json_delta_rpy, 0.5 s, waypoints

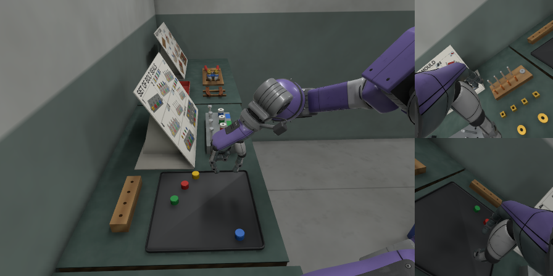R 480 -195 84, 1 0 -100, 100 7 1, 21, tips 15 22 124, 15 71 125, 7 43 74, -10 40 66. L 430 238 232, 0 0 -100, -100 0 0, 96, tips 15 12 123, 21 -106 124, 4 -106 125, -13 -107 122. Base. Camera 528 326 516, 0 -84 -54, -100 1 -1

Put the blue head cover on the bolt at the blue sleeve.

{"right": {"position": {"x": -22.2, "y": 143.3, "z": -35.3}, "rotation": {"roll": 0.0, "pitch": 0.4, "yaw": 1.8}, "thumb": {"thumb_x": 0.1, "thumb_y": -0.1, "thumb_z": 0.0}, "index": {"index_x": 0.0, "index_y": -0.1, "index_z": 0.0}, "middle": {"middle_x": 0.0, "middle_y": 0.1, "middle_z": 0.2}, "ring": {"ring_x": 0.0, "ring_y": -0.3, "ring_z": -0.5}}, "left": {"position": {"x": 0.2, "y": 0.1, "z": 0.0}, "rotation": {"roll": -0.1, "pitch": 0.0, "yaw": 0.0}}, "base": {"forward": 0.0, "left": -0.1, "turn_left": 0.0}}
